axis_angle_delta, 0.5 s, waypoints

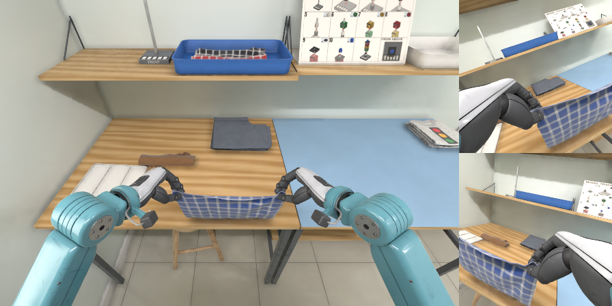R 439 -131 1025, 21 53 -82, 97 1 25, 0, tips 16 41 122, 20 54 124, 4 53 123. L 438 132 1025, 23 -43 -87, -97 -1 -26, 0, tips 15 -43 123, 21 -54 125, 4 -53 124. Base. Head 0 43. Camera 123 0 1462, 73 0 -68, 0 -100 0

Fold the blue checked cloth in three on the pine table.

right position: -0.2 0.0 0.0; rotation: 0.07 0.90 0.43 0.1; thumb: 0.1 0.8 -0.3; index: 0.0 -0.7 -0.3; middle: 0.0 -0.1 0.0
left position: -0.2 0.0 0.0; rotation: -0.04 0.91 -0.42 0.1; thumb: 0.1 -0.9 -0.4; index: -0.1 0.8 -0.3; middle: 0.0 0.1 0.0
base: 0.1 0.0 0.0
head: 0.0 0.5
